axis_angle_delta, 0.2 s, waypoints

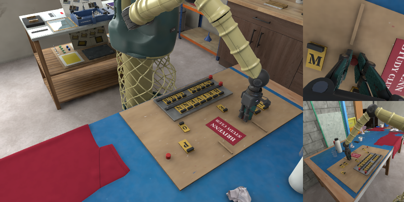R 856 -247 33, 0 0 -100, -29 -96 0, 18. Base. Camera 1056 -1213 845, -50 58 -64, 76 65 0

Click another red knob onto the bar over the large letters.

position: 0.0 0.0 0.4; gripper: 0.0
base: 0.0 0.0 0.0
